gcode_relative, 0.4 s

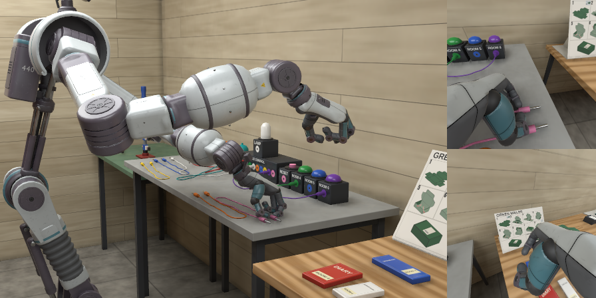R 582 -754 301, 30 36 -88, 76 -65 0, 10, tips 24 37 133, 26 80 135, 9 54 92. L 600 -440 1, -8 -48 -87, -98 -12 16, 3, tips 25 -40 132, 27 -74 134, 9 -54 91. Base. Camera -358 -1964 553, 45 88 -17, 89 -46 -1

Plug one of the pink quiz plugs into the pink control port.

T1 G91 G1 X0.0 Y0.0 Z0.0 A0.0 B0.0 C0.0 S10.0
T2 G91 G1 X17.7 Y0.1 Z-1.4 A0.6 B-5.2 C-0.1 S3.9
T2 M100 (thumb) -0.5 2.3 2.2
T2 M100 (index) -1.2 -4.5 2.5
T2 M100 (middle) 0.0 0.0 3.2
